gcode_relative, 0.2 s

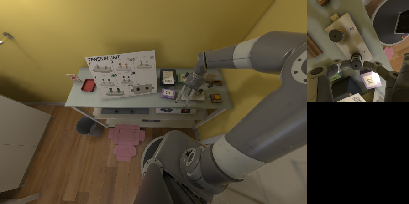R 468 197 68, 0 0 -100, -100 3 0, 30, tips 0 -29 158, 30 125 157, 0 24 160, -30 125 157. Camera -7 191 713, 37 24 -90, 54 -84 0

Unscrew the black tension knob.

G91 G1 X5.1 Y-1.1 Z0.4 A0.0 B0.0 C-0.1 S25.4
M100 (thumb) 0.0 1.6 -0.6
